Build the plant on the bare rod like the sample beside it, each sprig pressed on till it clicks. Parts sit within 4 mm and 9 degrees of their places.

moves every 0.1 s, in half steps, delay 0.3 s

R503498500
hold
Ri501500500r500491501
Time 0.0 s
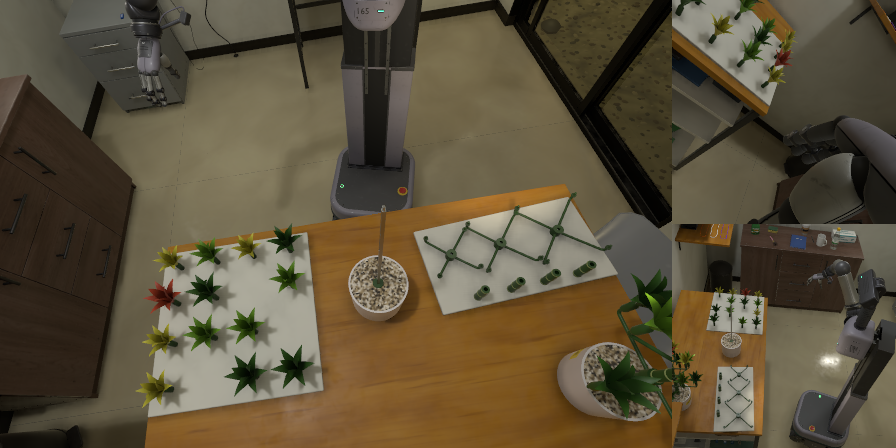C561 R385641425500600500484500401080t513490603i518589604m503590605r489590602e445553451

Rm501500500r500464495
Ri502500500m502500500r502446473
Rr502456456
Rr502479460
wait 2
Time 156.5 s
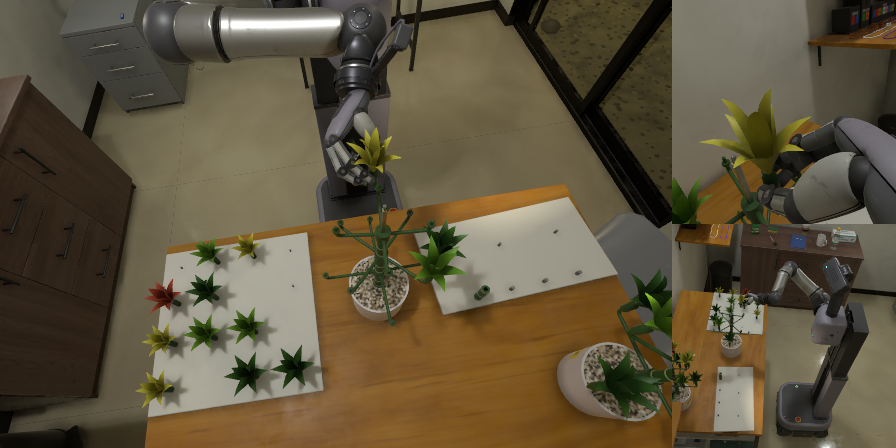C561 R512597318548556432417503444005t513529604i520546605m505548605r492536547e440576375

hold
hold
hold
hold
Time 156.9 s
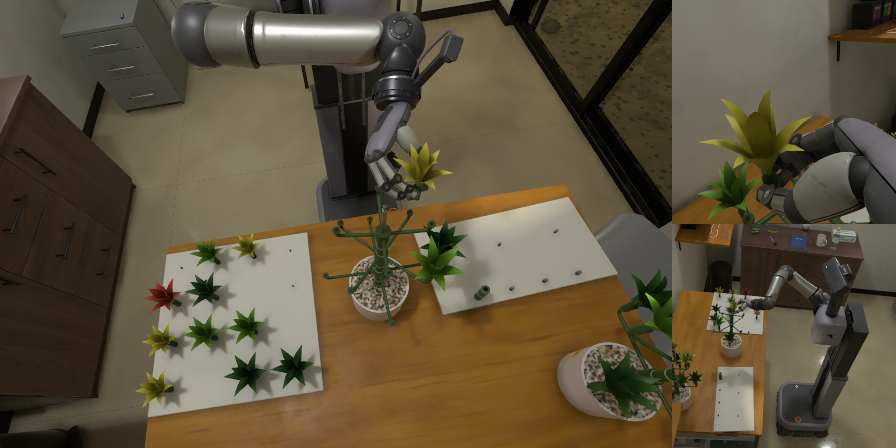C561 R521599312550556434419504442005t513529604i520546605m505548605r492536547e447577373

hold
R500498503
hold
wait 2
R515506493500500503500
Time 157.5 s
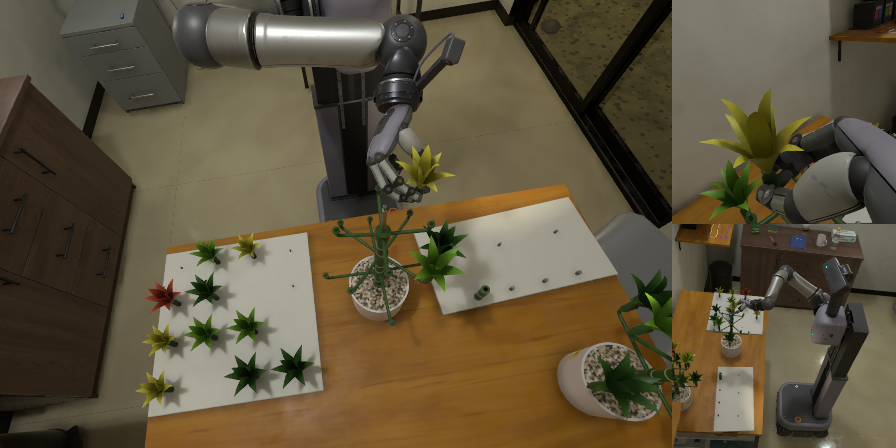C561 R521599312550556434419504442005t513529604i520546605m505548605r492536547e446577373

R526512485501500504500
R532520480501500507500
R530520479
R523522484501500504500e524516489
R515520490500500503500
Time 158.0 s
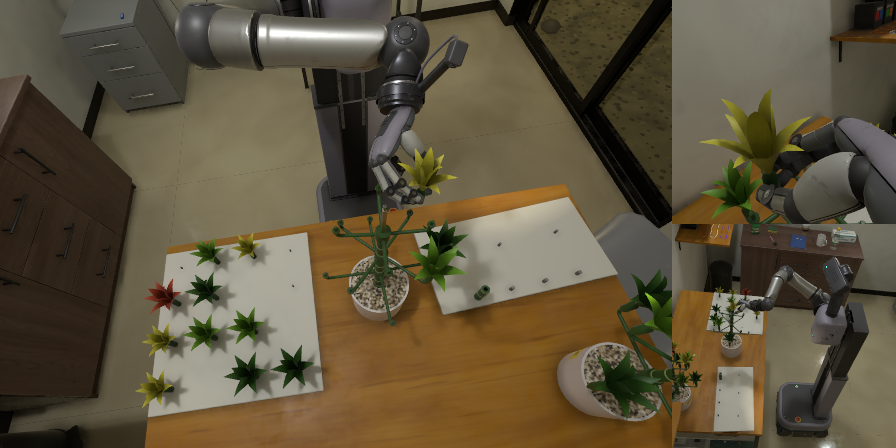C561 R523600311549557434419503442005t513529604i520546605m505548605r492536547e450577372

hold
R506506501
hold
hold
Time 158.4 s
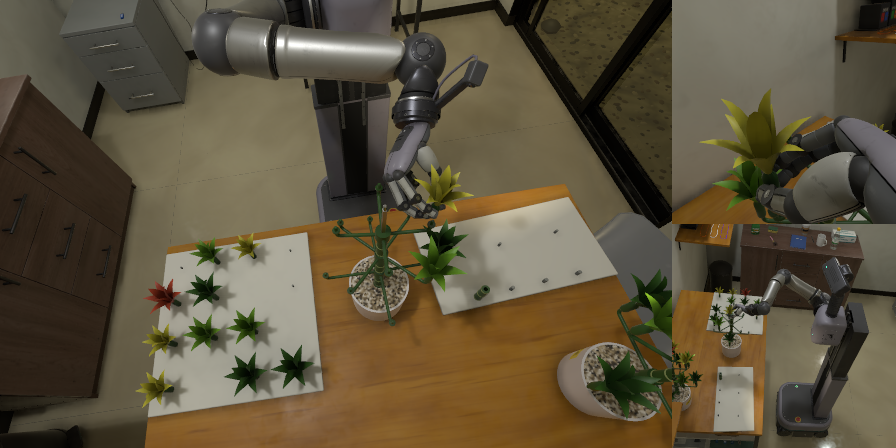C561 R527604308548558434419501442005t513529604i520546605m505548605r492536547e454580370

hold
R498502501
R498504501
R498508501
R501508502
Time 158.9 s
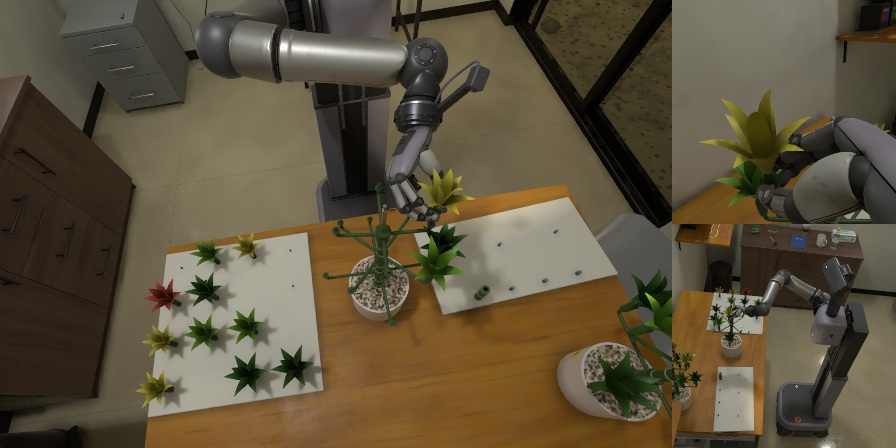C561 R528605308547558434419500442005t513529604i520546605m505548605r492536547e454580370

R502508503
R504508502
R504510502
R504512502501500502500
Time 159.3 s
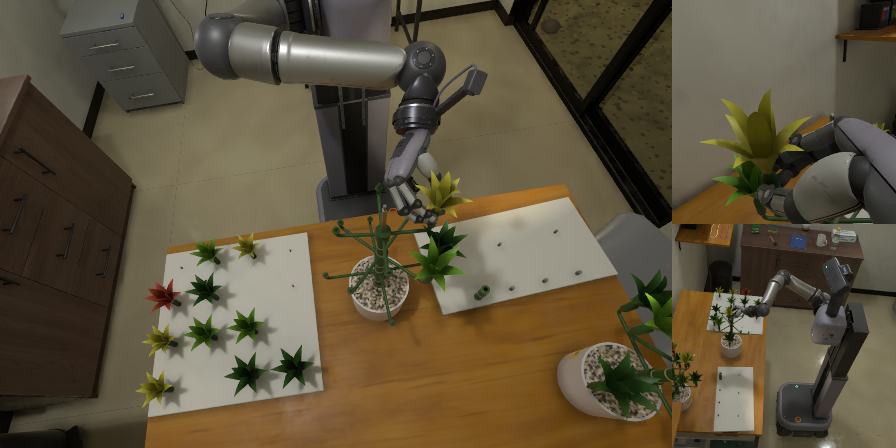C561 R527606307547558434419500442005t513529604i520546605m505548605r492536547e454580370

hold
Rt499509497i498493498
R502506499
hold
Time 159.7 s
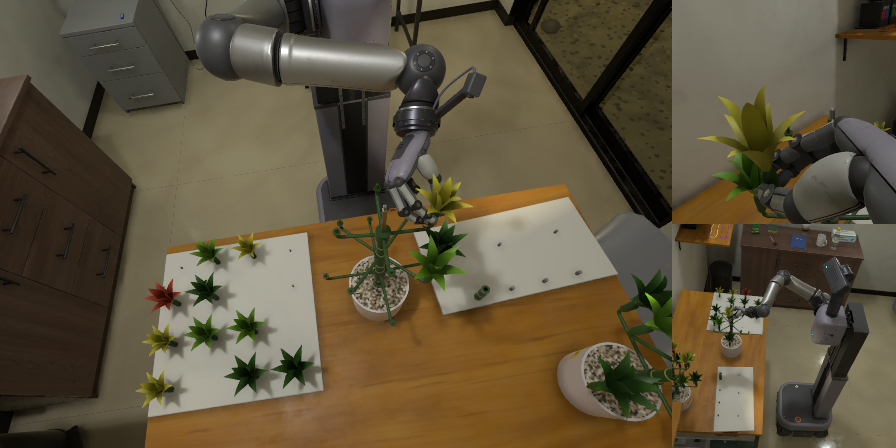C561 R527607308547558434419500442005t514529604i520547606m505547605r492536547e454581369

hold
R502488499
R502472499
R502458499
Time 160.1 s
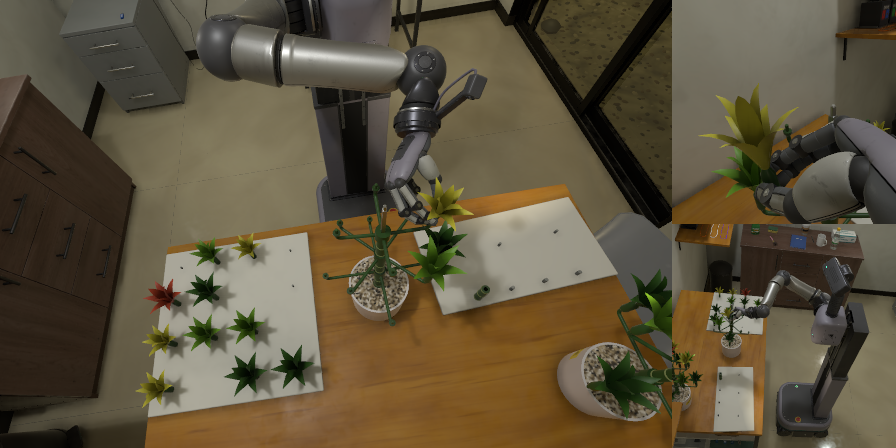C561 R527608308547558434419500442005t514529604i520547606m505547605r492536547e454581369

R498454504
R487464513499500496500
R475478523499500493500
R467488529499500493500
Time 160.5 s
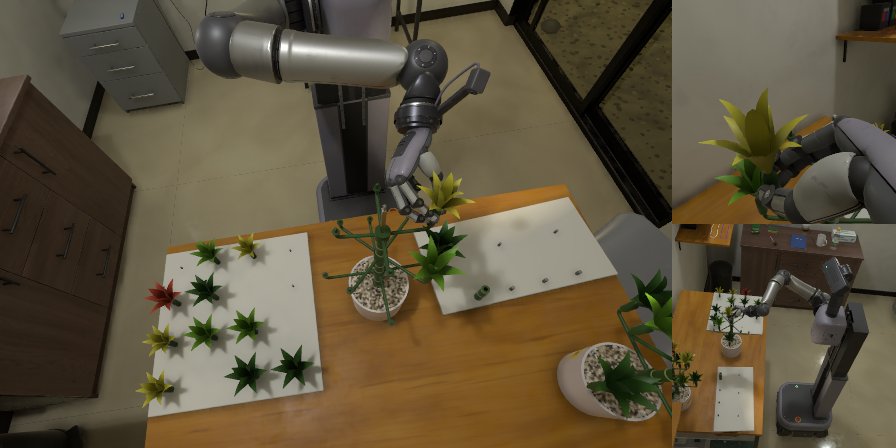C561 R527603307547559434419500442005t512529604i520546606m505548605r492536547e454578370

R467490529499500493500
R478494520
hold
hold
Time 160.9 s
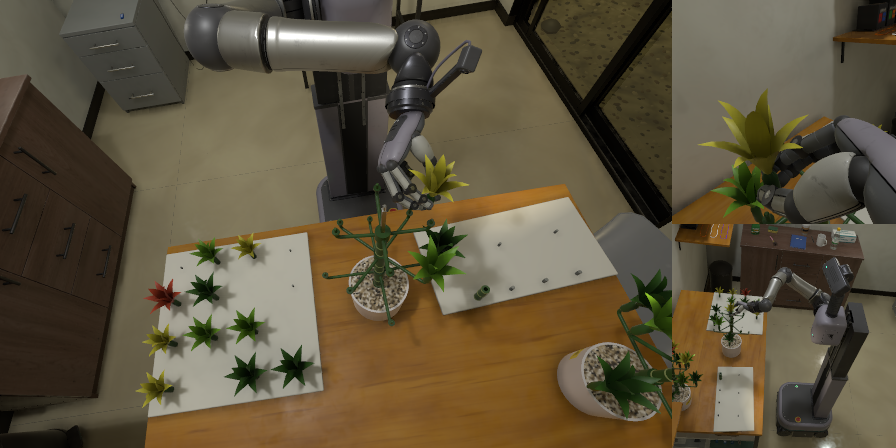C561 R523599311549557434419503442005t512529604i519546606m505548605r492536547e448577372

hold
hold
R514506492500500503500
R526514485498500504500
